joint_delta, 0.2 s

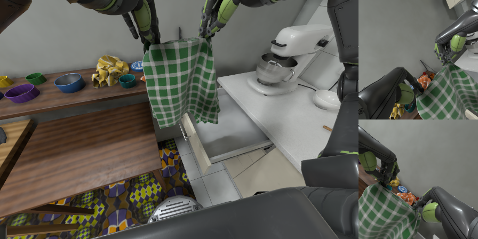R joints 104 55 -52 120 80 -84 49, 439 -161 1335, 36 23 -91, 87 28 41, 0, tips 11 53 121, 23 55 127, 4 66 125, -12 53 120, -27 56 109. L joints 112 22 -62 114 65 -93 73, 426 -27 1335, 36 -22 -91, -87 26 -41, 0, tips 10 -55 118, 21 -48 125, 5 -69 124, -13 -55 122, -28 -56 109. Torso joints 469. Base. Head -12 50. Camera 98 -18 1434, 63 -13 -77, -21 -98 0

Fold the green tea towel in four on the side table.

R500502501500501500499500t508521489i496477490m500495498r500500500l500500500 L501499500500501500500500t509485491i497518491m500503499r500500500 B490559504
